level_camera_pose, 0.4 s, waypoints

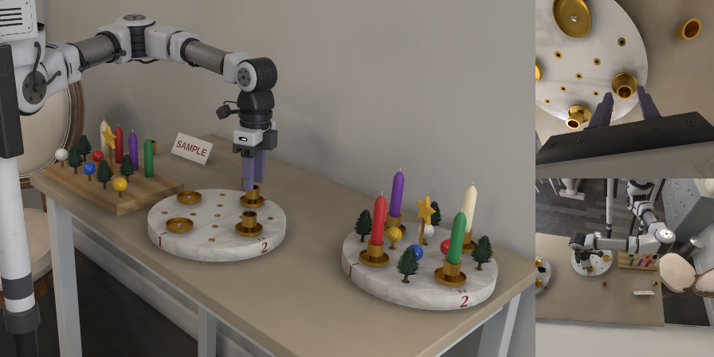R -7 490 1220, 1 100 -1, 40 0 92, 42. Base. Camera 575, 2 37 93, 100 -5 0
R498622555501600499540500592042 B500500500

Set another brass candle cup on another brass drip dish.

R498617559501600499497501600042
